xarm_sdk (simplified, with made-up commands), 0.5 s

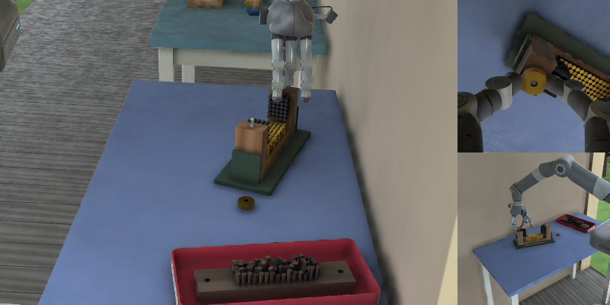R 721 178 152, 0 0 -100, -3 -100 0, 24, tips 0 -25 175, 30 95 176, 0 23 178, -30 94 176. Camera 414 -1291 729, 11 88 -46, 99 -11 4
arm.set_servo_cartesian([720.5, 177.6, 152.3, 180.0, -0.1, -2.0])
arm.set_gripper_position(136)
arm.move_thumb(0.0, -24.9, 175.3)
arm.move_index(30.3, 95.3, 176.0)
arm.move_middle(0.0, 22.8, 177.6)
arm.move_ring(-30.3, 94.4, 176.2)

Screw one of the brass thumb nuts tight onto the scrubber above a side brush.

arm.set_servo_cartesian([720.5, 177.8, 151.7, 180.0, 0.1, -61.0])
arm.set_gripper_position(55)
arm.move_thumb(0.0, -11.5, 170.7)
arm.move_index(30.3, 95.9, 175.8)
arm.move_middle(0.0, 1.7, 169.0)
arm.move_ring(-30.3, 94.7, 176.1)
